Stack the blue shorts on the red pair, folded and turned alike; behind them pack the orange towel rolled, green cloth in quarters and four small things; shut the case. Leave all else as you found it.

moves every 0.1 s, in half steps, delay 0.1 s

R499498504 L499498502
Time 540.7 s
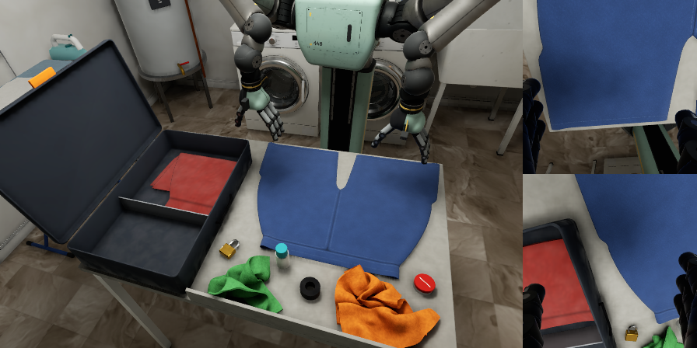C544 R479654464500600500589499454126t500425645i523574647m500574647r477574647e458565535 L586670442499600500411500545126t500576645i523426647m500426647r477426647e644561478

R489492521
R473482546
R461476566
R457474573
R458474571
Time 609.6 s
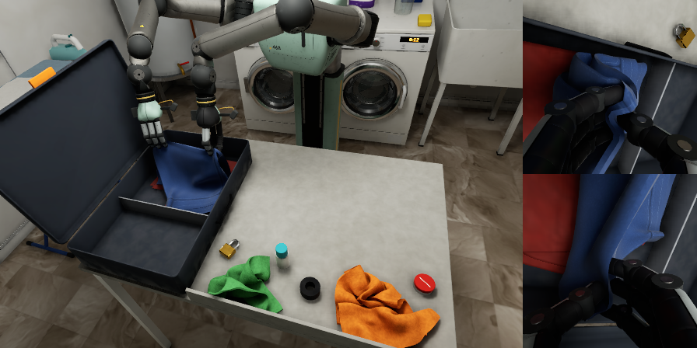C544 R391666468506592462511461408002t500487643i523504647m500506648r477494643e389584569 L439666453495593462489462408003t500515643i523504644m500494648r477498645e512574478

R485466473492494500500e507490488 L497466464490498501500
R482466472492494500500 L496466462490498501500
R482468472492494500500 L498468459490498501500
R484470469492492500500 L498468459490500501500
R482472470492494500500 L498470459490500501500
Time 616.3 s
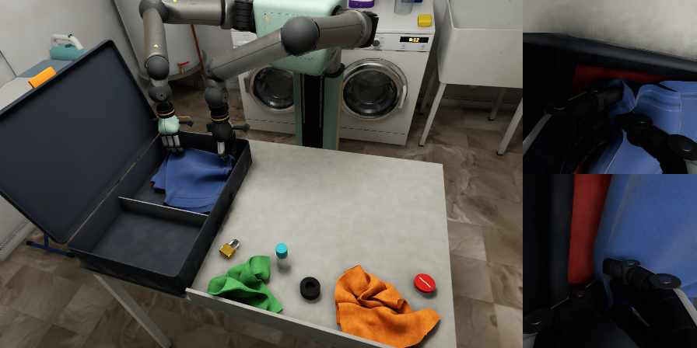C544 R398690487500599489492490401002t500487643i523502646m500506648r477494643e390589562 L446690472498599490480490402003t500514642i523504644m500494648r477498645e515587469

R502510514518510499500 L513510509519504495500
R502510514518510499500 L513510511519504495500
R503510514520510499500 L515510511517502494500
R503510514518508499500 L515510509517502494500
R502506510512504499500 L512508505512502497500
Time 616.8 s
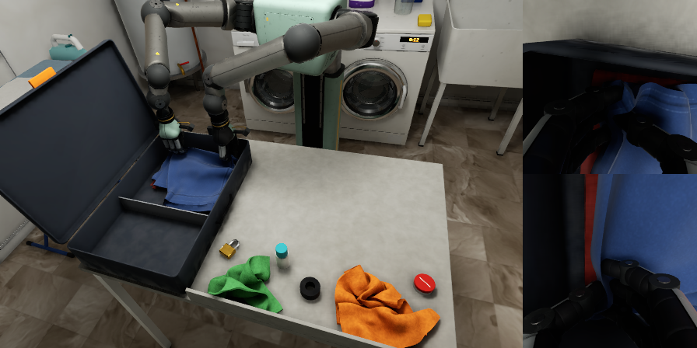C544 R398692489502600507482507402002t500487643i523500645m500506648r477494643e394590553 L447692475501600506476507403003t500514642i523504644m500494648r477499645e516591467

R500502508506502500500
hold
R500500506500500502500
hold
hold
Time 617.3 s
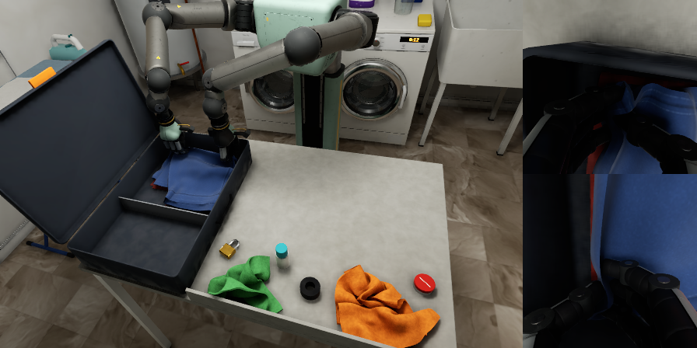C544 R399693491503599511480512403002t500487643i523500645m500506648r477494643e396591550 L448693476502599511475512404003t500514642i523504644m500493648r477499645e516592466

R499498502i500490495 L507500496t500481491i500508496
R498498500t500513494i500497497m500490494r500501499 Lt500487495i500500499m500511494r500503498
R498498500t500500499i500511500m500504497r500515502 L507498496t500499500i500486501m500497497r500490500
R499498502t500491502i500515501m500513499r500524503 Lt500508502i500483501m500487498r500482501
R500496500t500489503i500518502m500514500r500523503 L507498496t500510503i500478502m500486499r500482501
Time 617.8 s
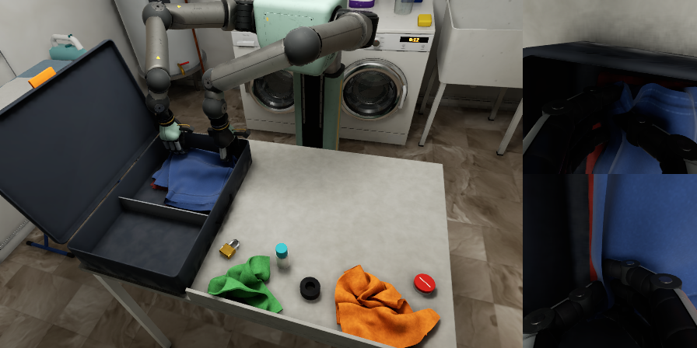C544 R399693490503599511480512403003t500488642i523503645m500508647r477497643e396591550 L448693476502599511475512404004t500514642i523500645m500492648r477496645e516592466

R501496498t500488503i500515502m500513500r500519502 Lt500511503i500481501m500487500r500485501
R503496497t500494502i500508501m500506500r500509501 L504496499t500506502i500490501m500494500r500494501
Rt500498500m500501500r500503500 L502496500t500502500i500497500m500499500r500499500
R502496500 L501496498t500499500i500501500
R501496498 L501496498
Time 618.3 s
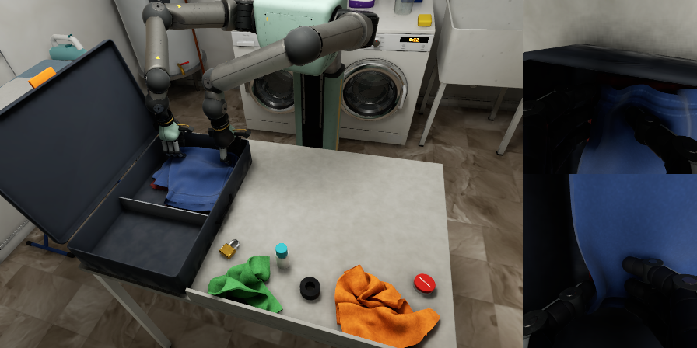C544 R398693490503599512480512403028t500476645i523521647m500522647r477521647e396591550 L448693475503599511475512404028t500524645i523478646m500478647r477478647e516592466

hold
hold
hold
R501468498498500500500 L502468500498500500500
R501438496496500501500 L501440496496500501500
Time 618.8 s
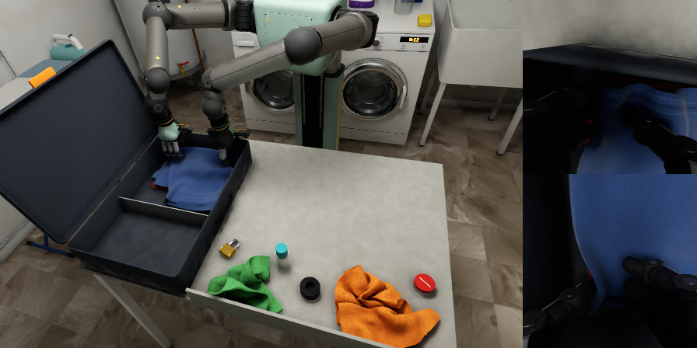C544 R398692489503599512480512403027t500477645i523521647m500521647r477521646e397591549 L448692474503599511475512404026t500522645i523479646m500479647r477478646e516592466

R503426495494500501500e505460513 L503428497494502501500
R507426494492500502500e506460515 L508430500494504501500
R510428491490500502500e504464517 L515432496494506501500
R516430490490500502500 L523434492494508501500
R520432489488500503500 L530438490492508502500
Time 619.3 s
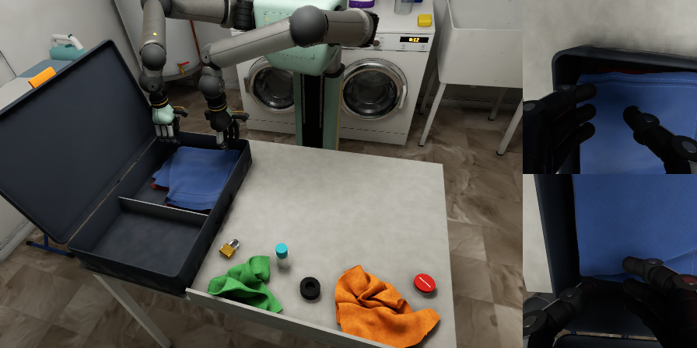C544 R399673487501600504480504402026t500477645i523521647m500521647r477521646e397581555 L450673473502600506472506404026t500522645i523479646m500479647r477478646e520580468

R528434487488500503500e510462516 L538444488492508502500
R535442485490500501500e520456505 L550456485494512501500
R543452481494500501500e523466494 L561472480496516501500
R544462480496498501500e522480482 L568482476498520500500
R544470480500498500500 L570488476498520500500
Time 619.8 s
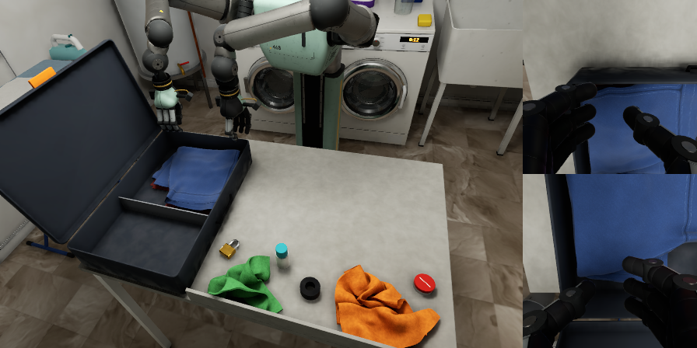C544 R407658482499600496480496402026t500477645i523521647m500521647r477521646e400571558 L462662468500600500460500408026t500522645i523479646m500479647r477478646e533570465

R543474483 L569490480500518500500e561484486
R545476484502498500500e530480474 L570490482500516500500
R544478487e535472476 L568492484500516500500
R544480487e531478477 L570492484502516500500
R544484487 L570494482501514498500
